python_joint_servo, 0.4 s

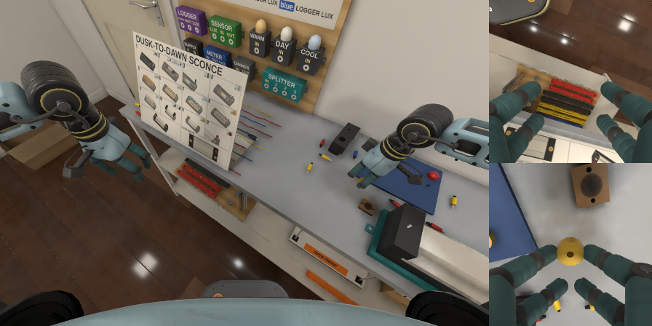R joints 105 78 -120 116 -94 68 88, 424 -329 862, 9 7 -99, -63 77 0, 21, tips 19 -19 131, 19 19 131, -19 11 129, -19 -10 129. L joints 103 76 -100 126 -88 88 126, 393 278 952, 4 -1 -100, 25 97 0, 55, tips 19 36 131, 19 -35 131, -19 -35 131, -19 35 131. Torso joints 669. Base. Head 0 55. Camera 125 -1 1358, 57 0 -82, 0 -100 0
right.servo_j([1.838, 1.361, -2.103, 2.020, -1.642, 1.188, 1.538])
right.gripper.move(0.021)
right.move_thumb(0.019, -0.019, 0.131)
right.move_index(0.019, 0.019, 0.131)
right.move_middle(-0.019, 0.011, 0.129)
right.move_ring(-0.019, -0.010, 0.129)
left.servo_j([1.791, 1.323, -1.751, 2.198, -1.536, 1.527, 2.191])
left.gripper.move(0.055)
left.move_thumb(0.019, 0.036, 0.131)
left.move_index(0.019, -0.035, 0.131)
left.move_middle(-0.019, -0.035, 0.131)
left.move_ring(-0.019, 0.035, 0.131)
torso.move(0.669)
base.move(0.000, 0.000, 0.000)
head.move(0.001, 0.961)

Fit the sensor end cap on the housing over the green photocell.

right.servo_j([1.968, 1.424, -1.956, 2.083, -1.518, 1.436, 1.530])
right.gripper.move(0.005)
right.move_thumb(0.019, -0.009, 0.127)
right.move_index(0.019, 0.003, 0.125)
right.move_middle(-0.019, 0.004, 0.126)
right.move_ring(-0.019, -0.003, 0.126)
left.gripper.move(0.056)
left.move_index(0.019, -0.036, 0.131)
